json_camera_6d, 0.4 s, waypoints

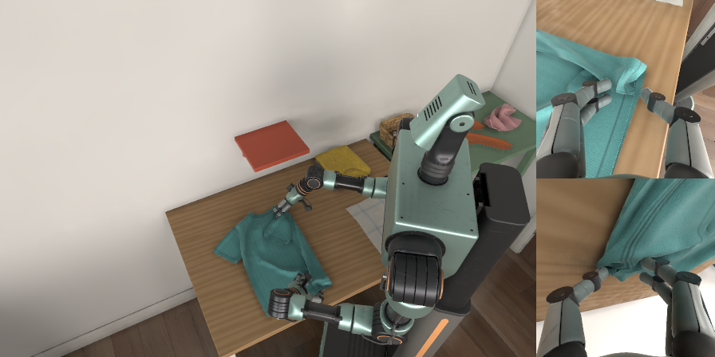R 50 127 1609, -53 56 64, -52 38 -77, 44, tips 0 -33 145, 12 29 147, -12 27 147. L 159 379 1371, 53 2 85, 71 55 -45, 39, tips 0 29 145, 12 -27 147, -12 -28 147. Base. Camera 1297, -3 -68 -74
{"right": {"position": [0.050, 0.127, 1.609], "rotation": [0.672, 0.736, -0.085, -0.517, 0.383, -0.765], "gripper": 0.044, "thumb": [0.000, -0.033, 0.145], "index": [0.012, 0.029, 0.147], "middle": [-0.012, 0.027, 0.147]}, "left": {"position": [0.159, 0.379, 1.371], "rotation": [0.477, -0.834, -0.278, 0.705, 0.552, -0.446], "gripper": 0.039, "thumb": [0.000, 0.029, 0.145], "index": [0.012, -0.027, 0.147], "middle": [-0.012, -0.028, 0.147]}, "base": [0.000, 0.000, 0.000]}

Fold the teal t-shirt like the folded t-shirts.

{"right": {"position": [0.052, 0.127, 1.609], "rotation": [0.673, 0.735, -0.088, -0.518, 0.383, -0.765], "gripper": 0.030, "thumb": [0.000, -0.025, 0.144], "index": [0.012, 0.022, 0.145], "middle": [-0.012, 0.021, 0.145]}, "left": {"position": [0.158, 0.377, 1.370], "rotation": [0.477, -0.834, -0.277, 0.705, 0.551, -0.446], "gripper": 0.040, "thumb": [0.000, 0.029, 0.146], "index": [0.012, -0.027, 0.146], "middle": [-0.012, -0.028, 0.146]}, "base": [0.000, 0.000, 0.000]}
